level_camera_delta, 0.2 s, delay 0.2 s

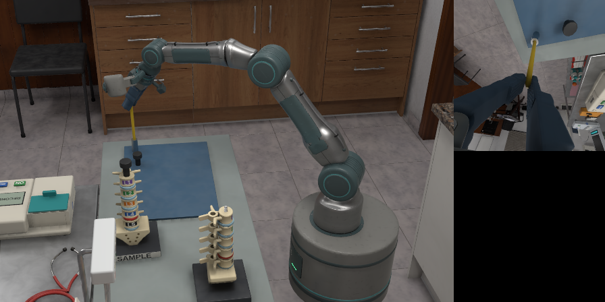R -333 998 1902, -46 86 21, -41 1 -91, 9. Base. Camera 2044, 0 53 85, 100 0 0

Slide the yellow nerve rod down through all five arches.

R501487501500500500498 B500500500
